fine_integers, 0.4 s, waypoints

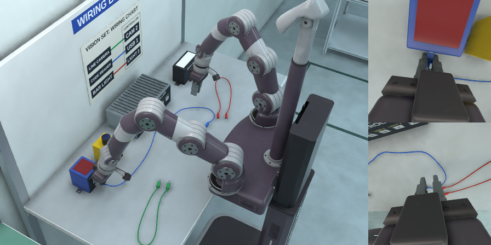R 418 -252 952, 10 11 -99, 1 -99 -10, 19. L 522 340 867, 32 1 -95, 1 -100 0, 16. Base. Camera -277 1141 2312, 33 -62 -71, -87 -49 2
41779,-25206,95228,-30326,-69,-1497,1937,52159,33981,86748,-30964,-110,-5044,1587,0,0,0

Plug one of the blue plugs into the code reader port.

41826,-25214,95205,-30324,-69,-1488,1937,52884,34016,86757,-30944,-104,-5083,31,16,-4,-3
